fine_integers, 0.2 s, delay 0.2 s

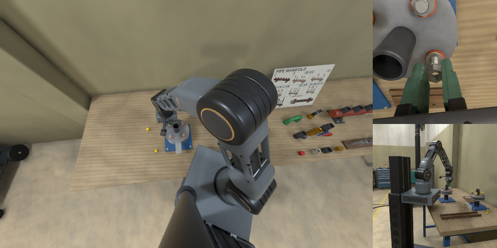R 231 384 993, -1 0 -100, -49 87 0, 18. Base. Head 22 65. Camera -4 189 1589, 39 16 -91, 37 -93 0
23063,38447,99296,8011,-30304,33,1824,0,0,0,3842,11351

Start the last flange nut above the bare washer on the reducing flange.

23072,38355,98254,8012,-30308,25,32,4,0,1,3839,11349
